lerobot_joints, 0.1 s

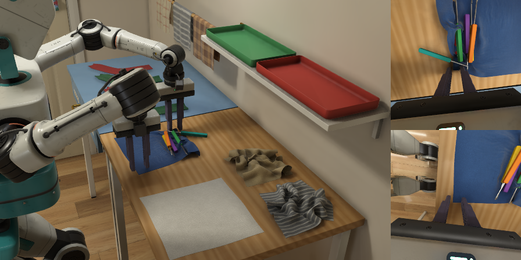R joints 123 22 -117 114 -66 67 -10, 370 -69 806, 0 0 -100, 100 0 0, 32. L joints 105 19 -108 71 -72 83 -41, 551 111 803, 0 0 -100, -100 0 0, 25. Torso joints 197. Base. Camera 96 -1138 1554, 34 80 -50, 92 -39 0
{"right_j1.pos": 122.8, "right_j2.pos": 21.9, "right_j3.pos": -117.0, "right_j4.pos": 113.7, "right_j5.pos": -65.6, "right_j6.pos": 67.3, "right_j7.pos": -10.3, "right_grip.pos": 25, "left_j1.pos": 105.1, "left_j2.pos": 18.7, "left_j3.pos": -108.0, "left_j4.pos": 70.9, "left_j5.pos": -72.0, "left_j6.pos": 82.9, "left_j7.pos": -41.0, "left_grip.pos": 20, "t1.pos": 197.0, "forward.pos": 0.0, "left.pos": 0.0, "turn_left.pos": 0.0}

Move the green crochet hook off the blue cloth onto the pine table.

{"right_j1.pos": 122.8, "right_j2.pos": 21.9, "right_j3.pos": -117.0, "right_j4.pos": 113.7, "right_j5.pos": -65.7, "right_j6.pos": 67.3, "right_j7.pos": -10.3, "right_grip.pos": 25, "left_j1.pos": 105.3, "left_j2.pos": 18.7, "left_j3.pos": -107.9, "left_j4.pos": 70.9, "left_j5.pos": -72.0, "left_j6.pos": 83.1, "left_j7.pos": -41.0, "left_grip.pos": 20, "t1.pos": 197.0, "forward.pos": -0.1, "left.pos": 0.0, "turn_left.pos": 0.0}
